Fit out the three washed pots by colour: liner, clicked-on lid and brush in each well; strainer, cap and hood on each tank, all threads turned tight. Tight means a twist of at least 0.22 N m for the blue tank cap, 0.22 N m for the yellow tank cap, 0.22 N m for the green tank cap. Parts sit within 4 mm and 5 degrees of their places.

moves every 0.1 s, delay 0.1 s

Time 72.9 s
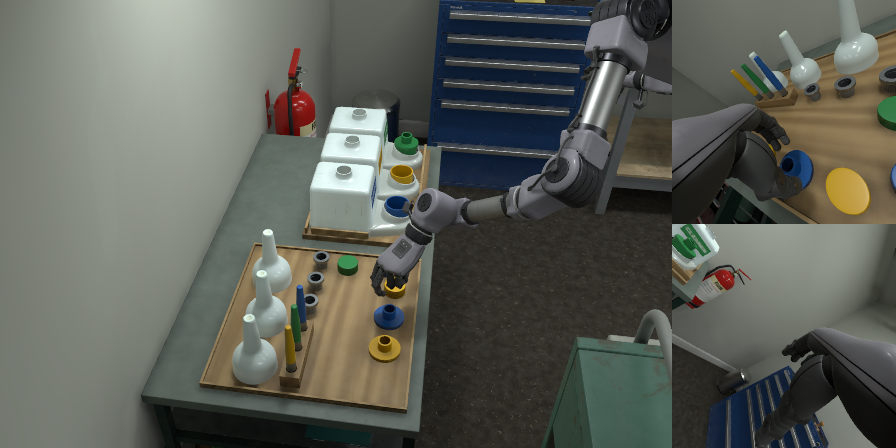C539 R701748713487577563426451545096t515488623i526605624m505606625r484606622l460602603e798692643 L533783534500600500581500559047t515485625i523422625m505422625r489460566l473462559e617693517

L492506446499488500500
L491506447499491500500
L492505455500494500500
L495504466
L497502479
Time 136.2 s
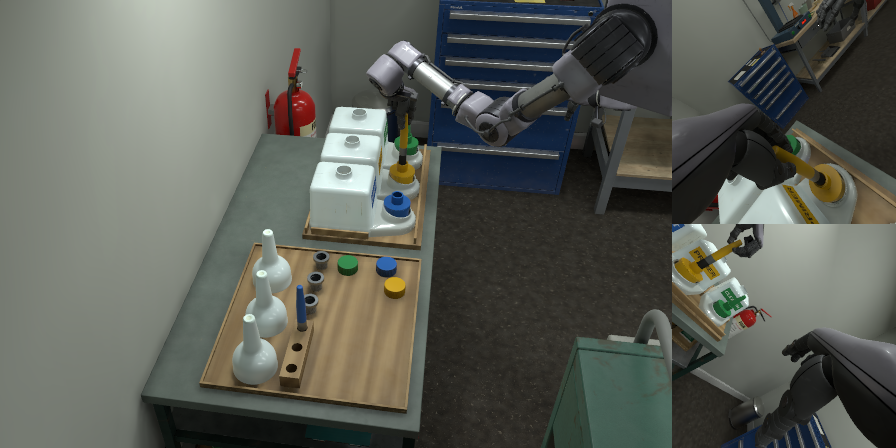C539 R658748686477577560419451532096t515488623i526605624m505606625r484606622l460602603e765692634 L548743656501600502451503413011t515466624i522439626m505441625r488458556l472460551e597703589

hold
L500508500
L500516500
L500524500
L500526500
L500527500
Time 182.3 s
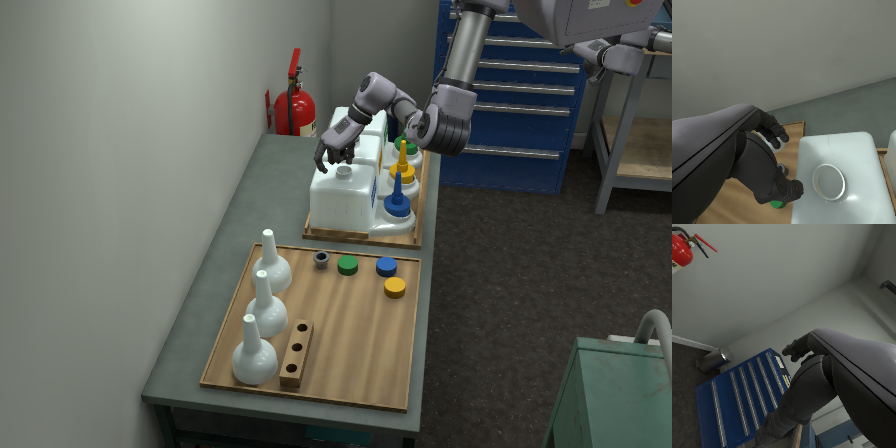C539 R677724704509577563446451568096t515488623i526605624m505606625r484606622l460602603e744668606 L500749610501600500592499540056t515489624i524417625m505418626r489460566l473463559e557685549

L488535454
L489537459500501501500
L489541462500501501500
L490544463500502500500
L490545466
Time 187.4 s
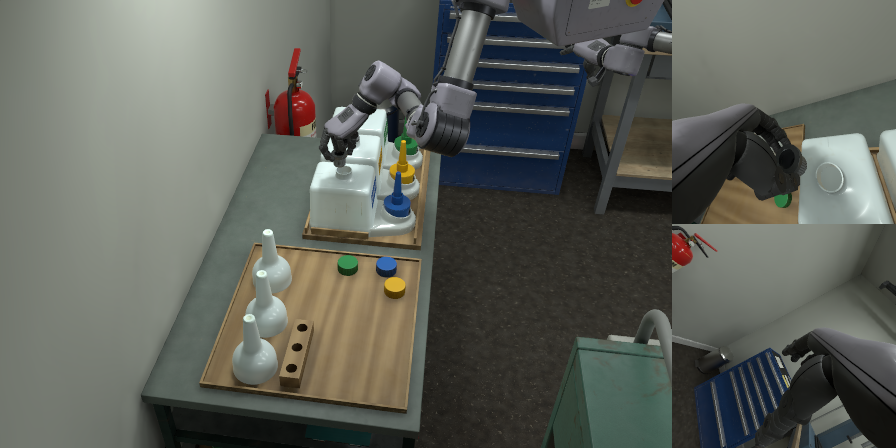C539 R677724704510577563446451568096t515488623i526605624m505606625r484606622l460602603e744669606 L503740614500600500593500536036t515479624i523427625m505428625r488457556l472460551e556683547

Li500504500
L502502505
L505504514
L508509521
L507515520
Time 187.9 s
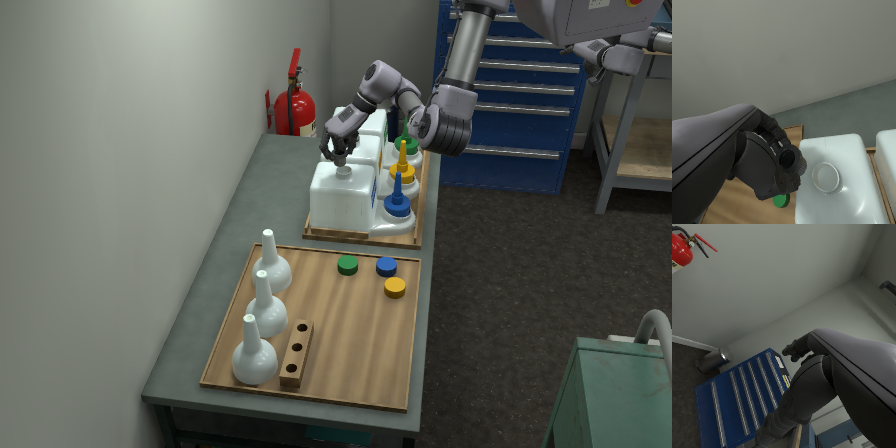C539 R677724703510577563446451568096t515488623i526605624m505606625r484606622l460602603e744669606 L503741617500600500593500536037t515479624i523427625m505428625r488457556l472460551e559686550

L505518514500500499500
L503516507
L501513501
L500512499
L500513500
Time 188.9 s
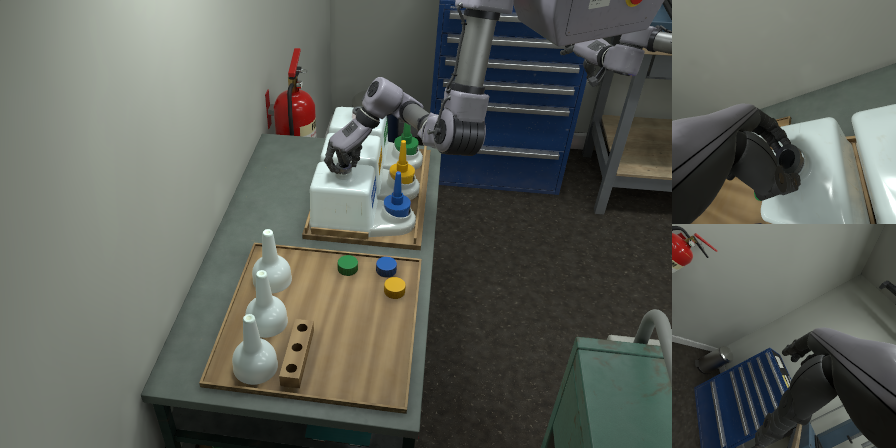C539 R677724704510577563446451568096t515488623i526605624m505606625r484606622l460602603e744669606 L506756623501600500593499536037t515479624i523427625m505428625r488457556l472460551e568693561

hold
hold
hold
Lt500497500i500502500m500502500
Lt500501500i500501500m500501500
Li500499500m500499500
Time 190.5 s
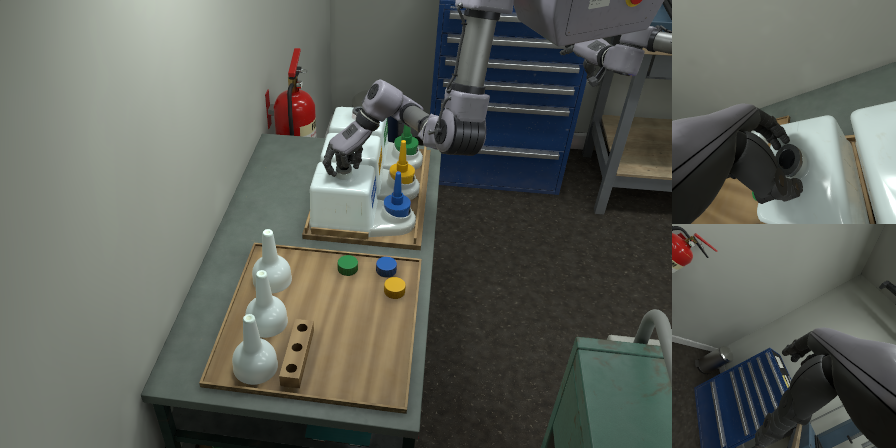C539 R677724704510577563446451568096t515488623i526605624m505606625r484606622l460602603e744669606 L506757623501600500593499536052t515487624i524420626m505420625r489459563l473462558e568693561

hold
hold
L500489500t500503500i500497500m500496500
L500480498t500507500i501493500m500493500
L500477491t500507500m500493500
L500483480500501500500
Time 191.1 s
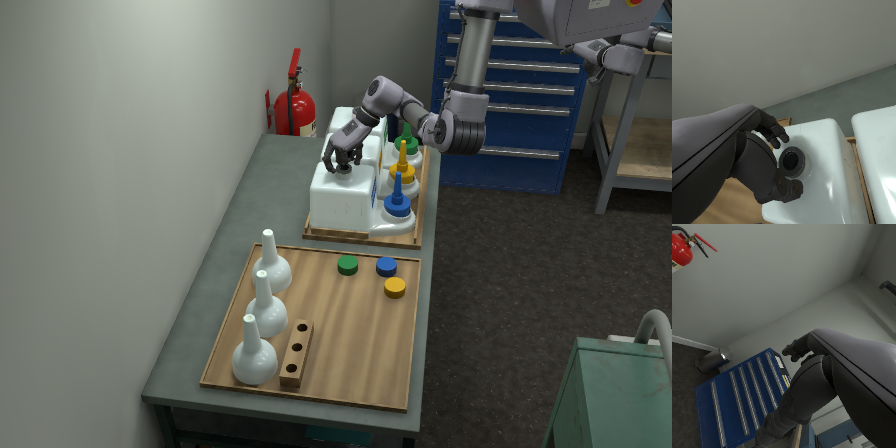C539 R677724704510577563446451568096t515488623i526605624m505606625r484606622l460602603e744669606 L506753623501600500593499536058t515489624i524416626m505416625r489460566l473462559e567692560

L501494465500503500500
L501504453500504500500
L502516449500504500500
L502526450500504501500
L502535456500505501500
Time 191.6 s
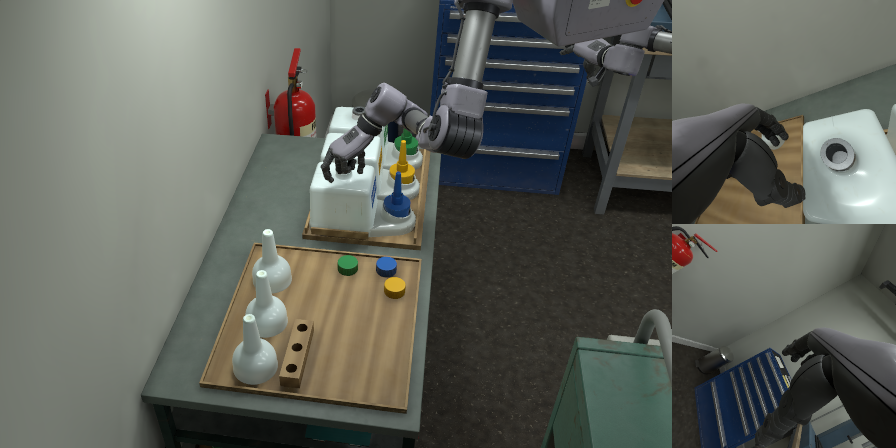C539 R677724703509577563446451568096t515488623i526605624m505606625r484606622l460602603e744668606 L506752604501600500595499532066t515494624i524413626m505412625r489460566l473462559e562680540

L502541458500505500500
L501544461500505500500
L501546464500505500500
L502545467500504500500
L502543470500504500500
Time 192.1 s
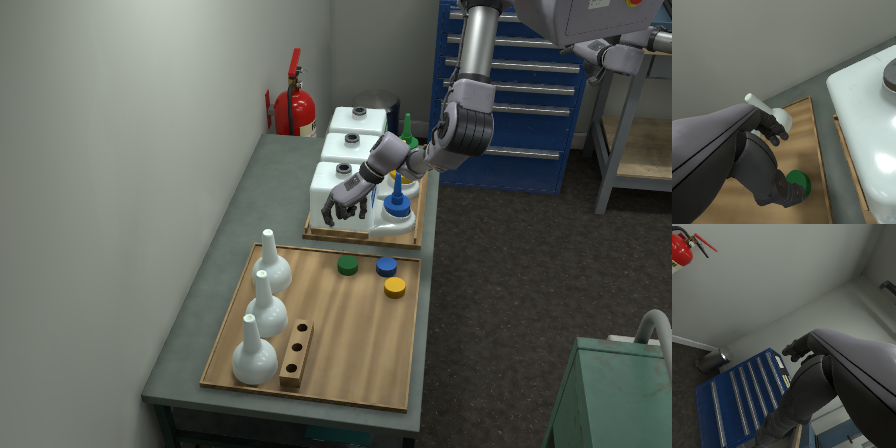C539 R677724704510577563446451568096t515488623i526605624m505606625r484606622l460602603e744669606 L507773583500600500597500523066t515494624i524413626m505412625r489460566l473462559e566675534

L501535477
L501524486
L500513493
hold
hold
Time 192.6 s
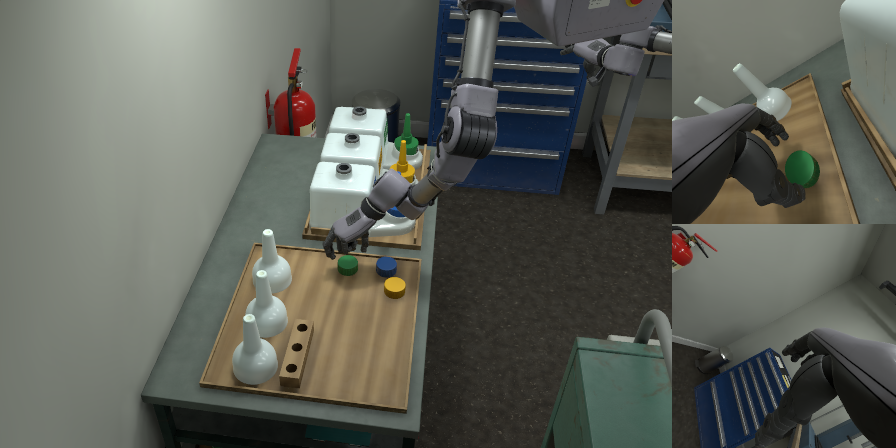C539 R677724704510577563446451568096t515488623i526605624m505606625r484606622l460602603e744669606 L508789573500600500598500519066t515494624i524413626m505412625r489460566l473462559e568680539

hold
L500506500t500498500i500501500m500502500
L500513500t500496500m500501500
L501518501t501491500i500503500m500503500r500500499l500500499
L500520501t500499500i500499500m500501500r500500501l500500501
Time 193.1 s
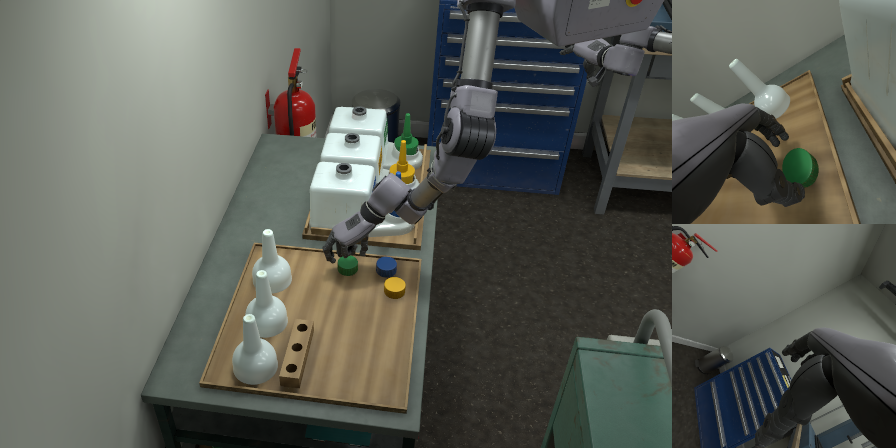C539 R677724704510577563446451568096t515488623i526605624m505606625r484606622l460602603e744669606 L507792573500600500598500520063t515491624i524413626m505413625r489460566l473462559e568681540

L500518500t500502500i500501500l500500501
L499513500r500500501
L500507500500500501500
L500503500
hold
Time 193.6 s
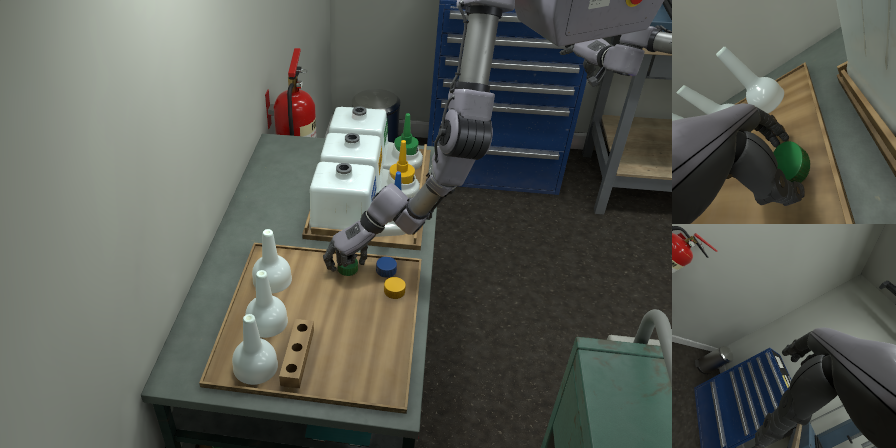C539 R677724704510577563446451568096t515488623i526605624m505606625r484606622l460602603e744669606 L507799573499600500598501520062t515491624i524415626m505415625r489460566l473462560e568686547

hold
Lt500498500i500501500m500502500
Lt500495500i500504500m500505500
Lt500495500i500504500
Lt500495500i500504500m500505500
Lt500496500i500505500m500505500
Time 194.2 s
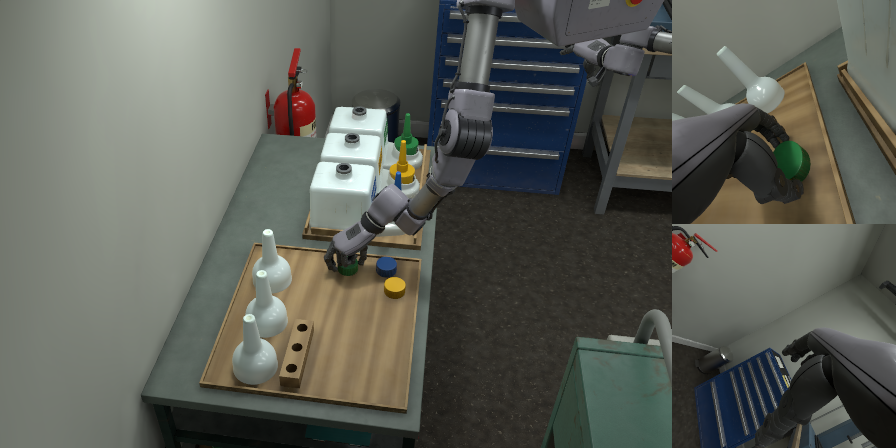C539 R677724704510577563446451568096t515488623i526605624m505606625r484606622l460602603e744669606 L507799573499600500598501520055t515488624i524418626m505418625r489460566l473462560e568686547

Lt500496500i500505500m500505500
Lt500496500i500505500m500505500
Lt500498500i500501500m500501500
Lt501492499i500503499m500502499r500500498l500500498
Lt501486498i500505499m500504498r500500497
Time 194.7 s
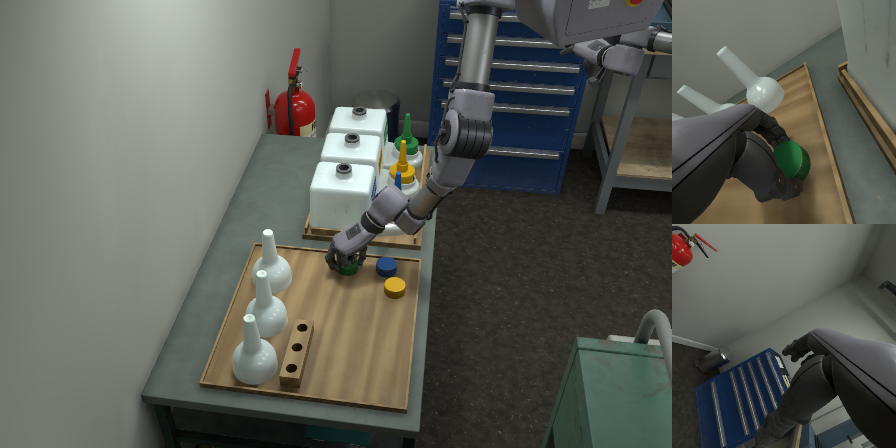C539 R677724704510577563446451568096t515488623i526605624m505606625r484606622l460602603e744669606 L507799573499600500598501520048t515486624i523422626m505423626r489460566l473462560e568686547

L500498500t501485498i500507499m500506498r500500497l500500497
L500490501t501485498i499508499m500508499r500500497
L500478501r500500497l500500498
L500463504500499500500r500500497l500500498
L500453507500498500500r500500497l500500498
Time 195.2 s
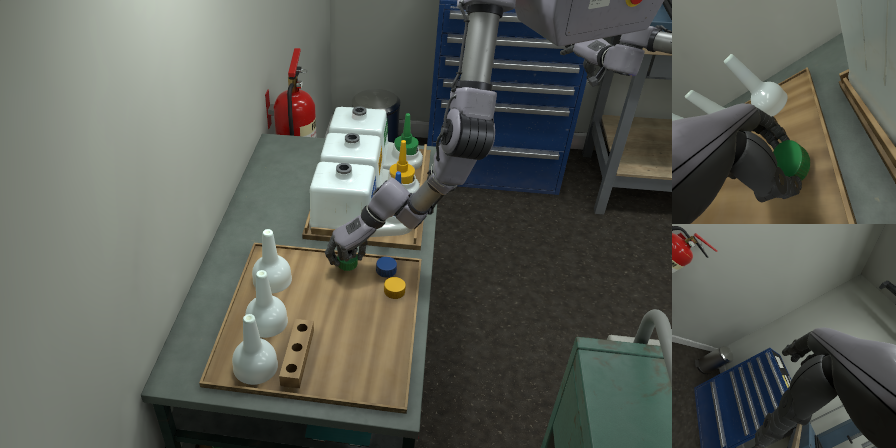C539 R677724704510577563446451568096t515488623i526605624m505606625r484606622l460602603e744669606 L508793573499600500598501520046t515484624i523422625m505424625r489459561l473462556e569683543

L500447514500496500500
L501448520500494500500m500507498r500499497l500499498
L503449527500493500500
L503452532500493500500
L503456538500493500500r500499498l500499498
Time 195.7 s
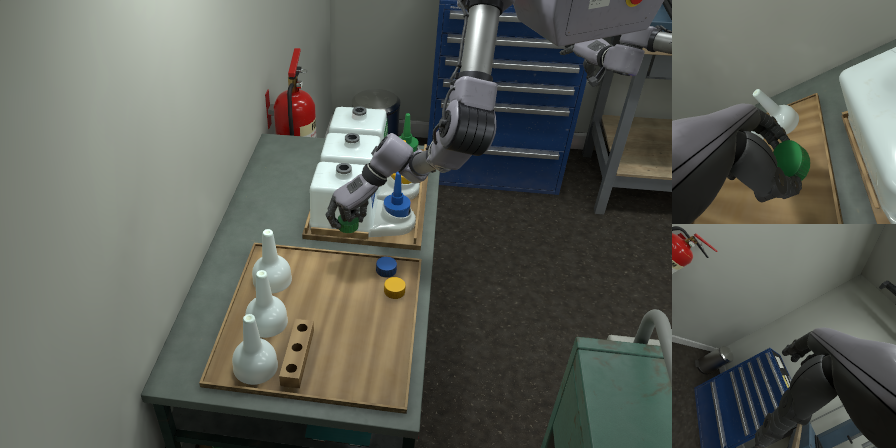C539 R677724704509577563446451568096t515488623i526605624m505606625r484606622l460602603e744669606 L508767583499600500596501528046t515484624i523422625m505424625r488459557l473461553e566672531

L502459543500493500500
L503465546500494500500
L504468549500494500500
L504473551500493500500
L504477554500493500500
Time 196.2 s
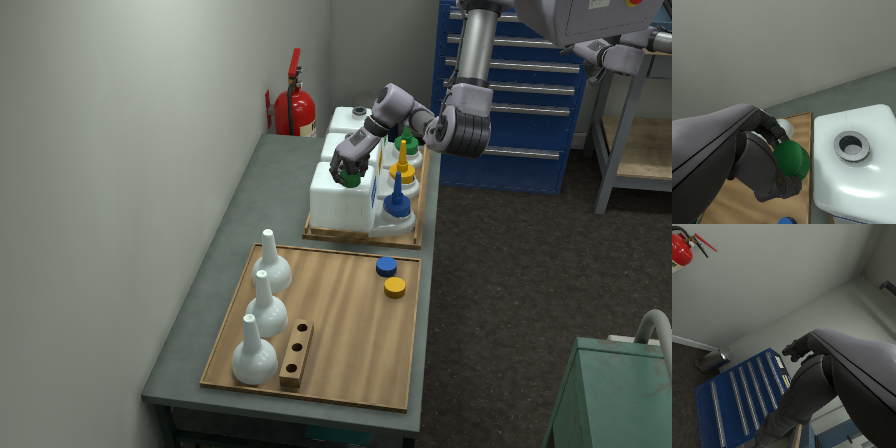C539 R677724703510577563446451568096t515488623i526605624m505606625r484606622l460602603e744669605 L510748605499600500592501539046t515484624i523422625m505424625r488458556l472460551e565679539

L504482555500493500500
L505487556500493500500
L505493557500493500500
L505497558500494500500
L505500558500494500500
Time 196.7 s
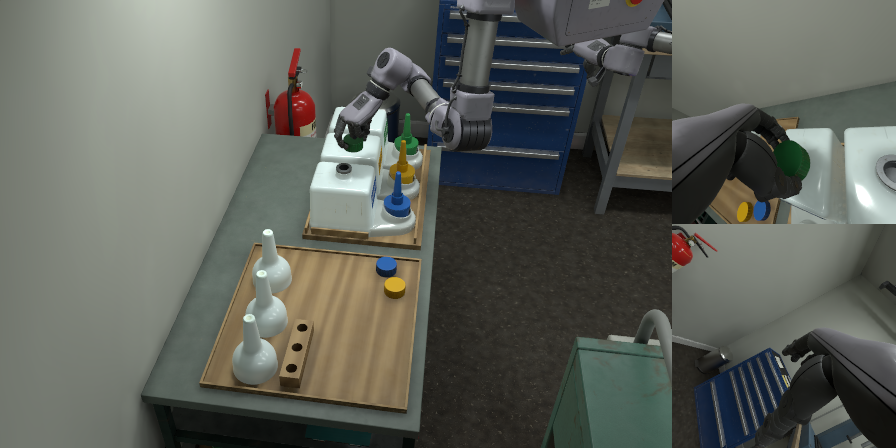C539 R677724704510577564446451568096t515488623i526605624m505606625r484606622l460602603e744669605 L512741633500600500586500550046t515484624i523422625m505424625r488458556l472460551e574697571

L505502558500494500500
L505502558500493500500
L505502557500493500500
L505502558501493500500
L505502557501494500500
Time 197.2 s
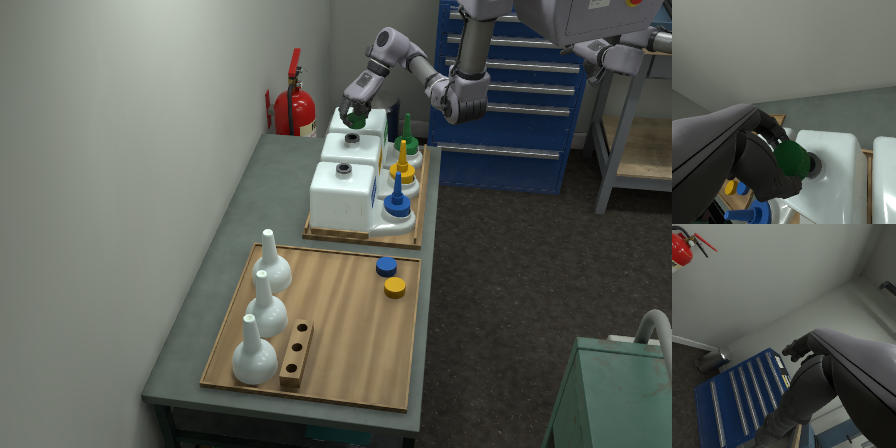C539 R677724704510577564446451568096t515488623i526605624m505606625r484606622l460602603e744669605 L515741663500600500580500560046t515484624i523422625m505424625r488458556l472460551e577699605

L504501555500495500500
L504500553500496500500
L503500541
L503500528
L502500514
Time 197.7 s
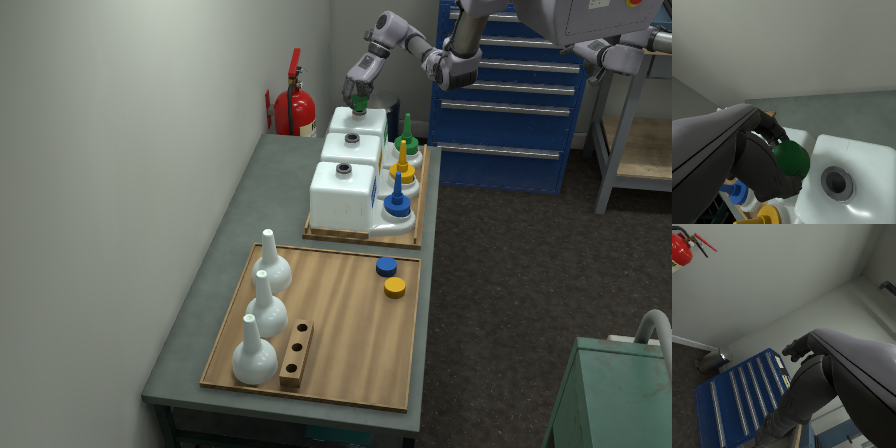C539 R677724704510577563446451568096t515488623i526605624m505606625r484606622l460602603e744669605 L516742688500600499575501566046t515484624i523422625m505424625r488458556l472460551e575691632

L500500505
hold
hold
L501502508
L503504517
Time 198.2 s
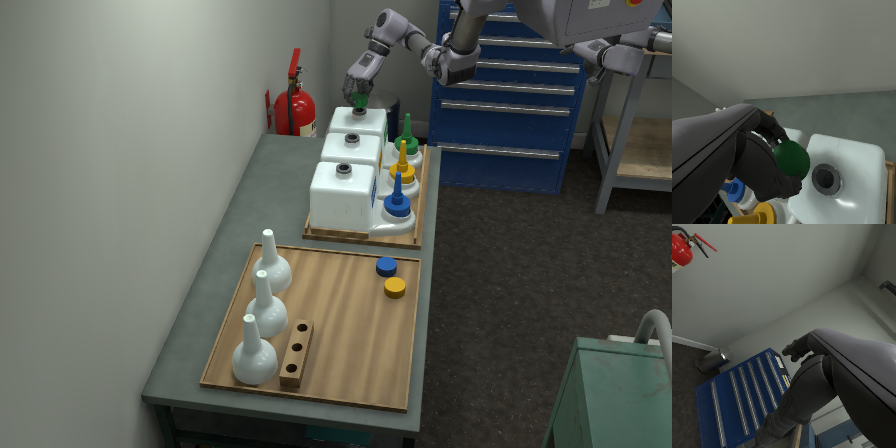C539 R677724704510577563446451568096t515488623i526605624m505606625r484606622l460602603e744669606 L517742691500600500576500566046t515484624i523422625m505424625r488458556l472460551e574689635

L503508522
L502512520
L501513512
L501511505
L500511500
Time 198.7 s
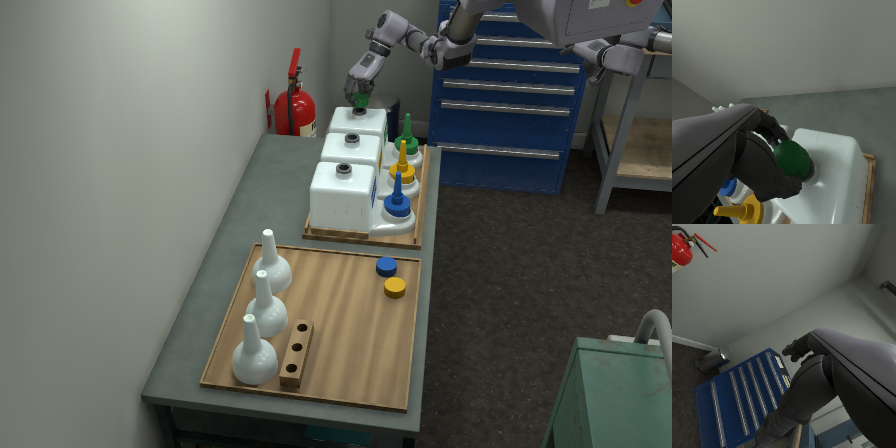C539 R677724704510577563446451568096t515488623i526605624m505606625r484606622l460602603e744669606 L518747700500600500576500566046t515484624i523422625m505424625r488458556l472460551e572684644

L500510499
hold
L500502500
hold
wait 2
L500502500
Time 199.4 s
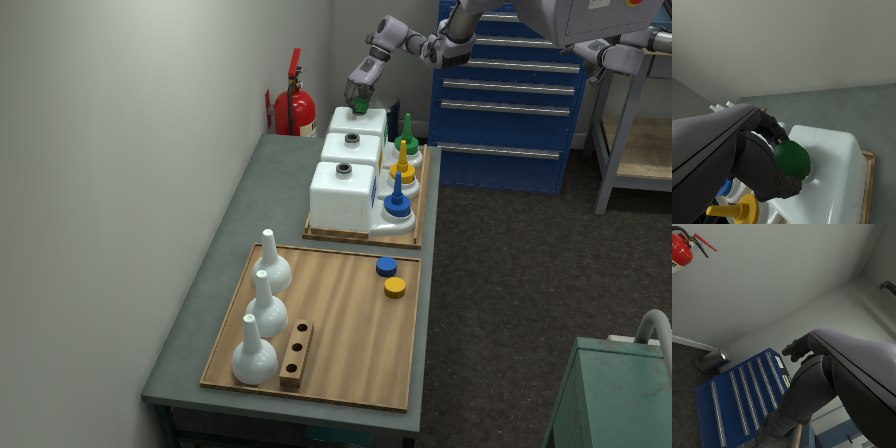C539 R677724704510577563446451568096t515488623i526605624m505606625r484606622l460602603e744669606 L518750699500600500576500566046t515484624i523422625m505424625r488458556l472460551e572683645

L500505499
L500506499
L500506500
L500506501
L500506500
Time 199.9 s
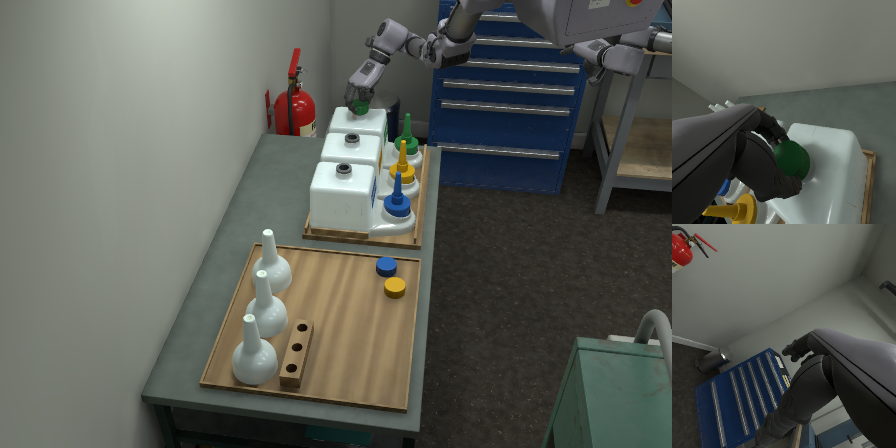C539 R677724704510577563446451568096t515488623i526605624m505606625r484606622l460602603e744669606 L518753699500600500576500565046t515484624i523422625m505424625r488458556l472460551e571683645

L500506500
L500506500
L500505500
L500503500
hold
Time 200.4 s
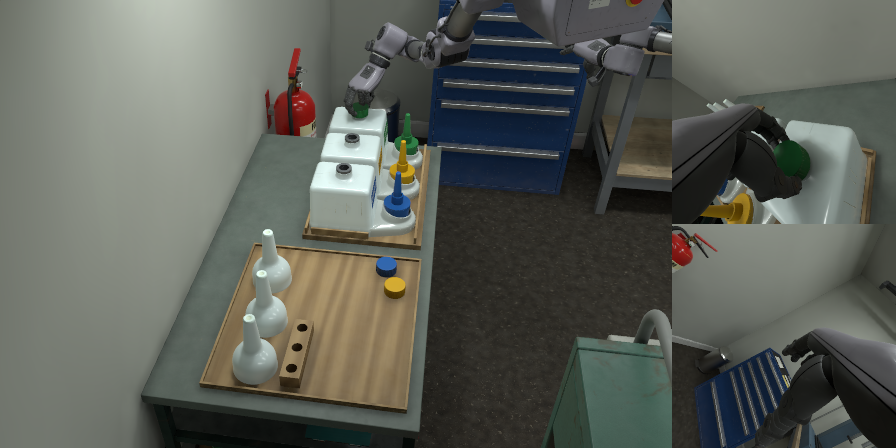C539 R677724704510577563446451568096t515488623i526605624m505606625r484606622l460602603e744669606 L518756699500600500576500566046t515484624i523422625m505424625r488458556l472460551e571682646

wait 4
L501501501
hold
hold
L501500500500511500500
L501500500500524500500
L501501499500538500500
L500501499500549500500
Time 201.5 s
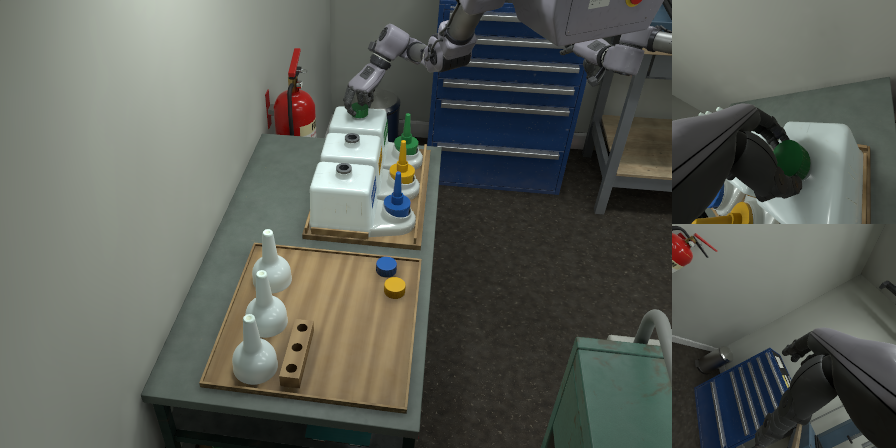C539 R677724704510577563446451568096t515488623i526605624m505606625r484606622l460602603e744669606 L518756700500600500584500554046t516484624i523422625m505424625r488458556l472460551e573685642

L500501499500554500500
L500501499500554500500
L500501499501555500500
L500501499501555500500
L500501499501555500500
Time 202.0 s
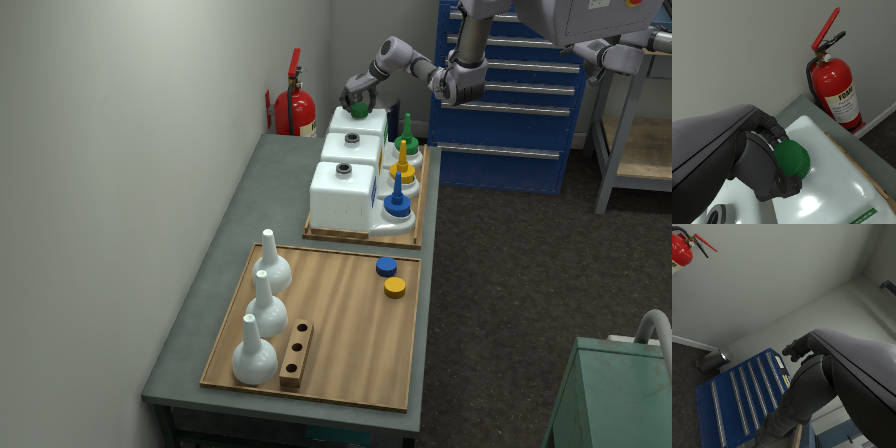C539 R677724704509577563446451568096t515488623i526605624m505606625r484606622l460602603e744669606 L517756700500600500594499467046t515483624i523422625m505423625r488458556l472460551e578696619

L500501499500555500500
L500501499500555500500
L500501499500556500500
L500501499500555499500
L500501499500556499500
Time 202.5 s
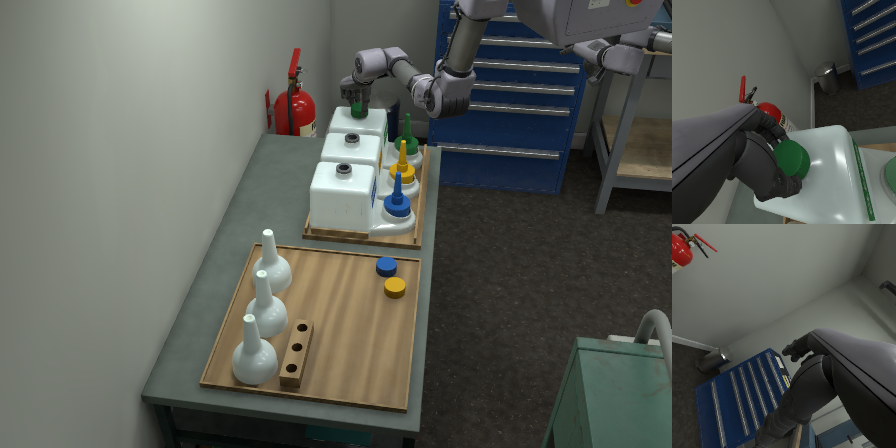C539 R677724704509577563446451568096t515488623i526605624m505606625r484606622l460602603e744668606 L517756700499600499527500404046t515483624i523422625m505423625r488458556l472460551e565698608

L500500499500555499500
L500500499500556499500
L500501499500556499500
L500500499500553499500
L500500499499544499500
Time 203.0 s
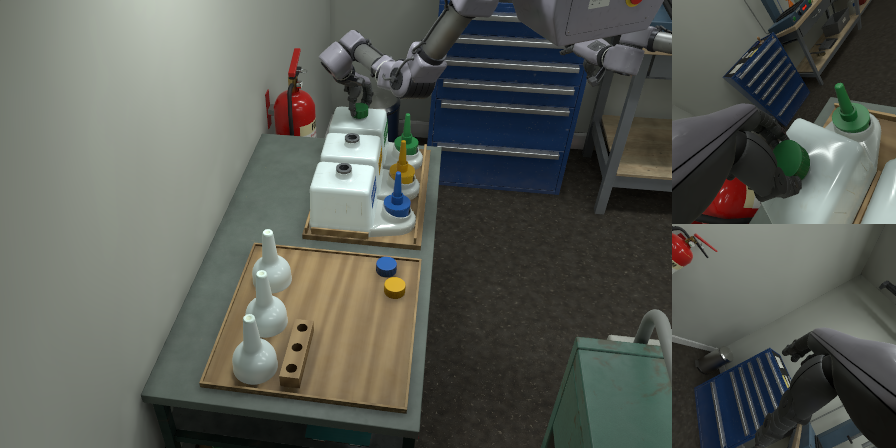C539 R677724704509577563446451568096t515488623i526605624m505606625r484606622l460602603e744669606 L517756700499600500435500424046t515483624i523422625m505423625r488458556l472460551e546689620

L500500500499534499500
L501500500499519500500
hold
L500500499
L500500499
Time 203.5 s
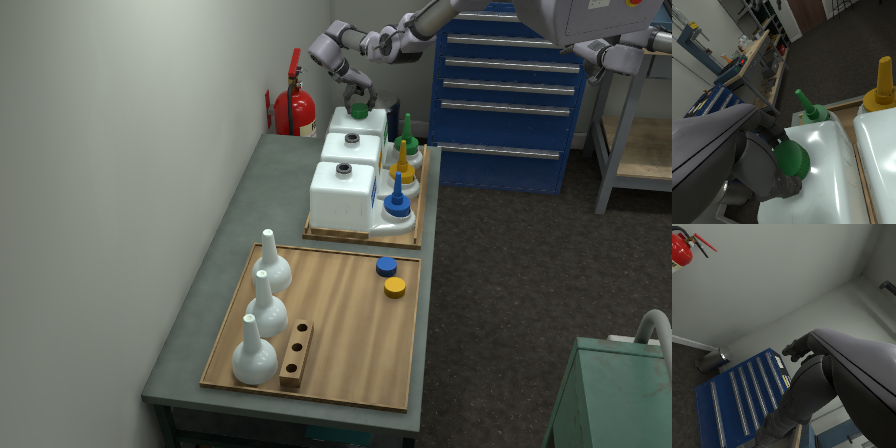C539 R677724704510577563446451568096t515488623i526605624m505606625r484606622l460602603e744669606 L517756700500600500407500464046t515484624i523422625m505424625r488458556l472460551e541677639

Lt501489499i500506500m500506499
Lt500496500i500502500m500502500
L500499500t500501500i500499500m500499500
L500499500500498500500
L500499500500496500500i500499500m500499500
L500500500500493500500t500501500i500499500m500499500
